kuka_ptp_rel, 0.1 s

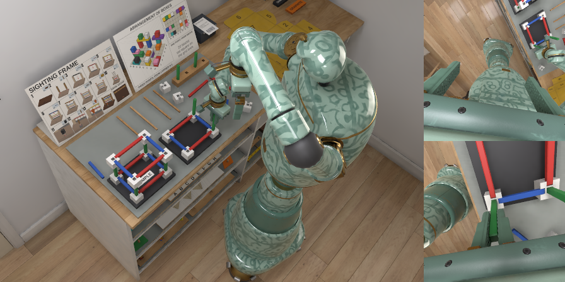R joints 46 49 -72 123 91 -109 60, 320 -197 136, 0 0 -100, 70 -71 0, 11. L joints 151 25 -101 84 -93 141 -172, 326 123 674, 0 0 -100, 0 -100 0, 110. Torso joints 495. Base. Camera 508 889 1612, -10 -55 -83, -100 5 9

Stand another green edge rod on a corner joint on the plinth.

R: PTP_REL {A1 -0.28, A2 -0.12, A3 -0.07, A4 -0.23, A5 -0.46, A6 0.26, A7 -0.19}
R: GRIP(0.0)
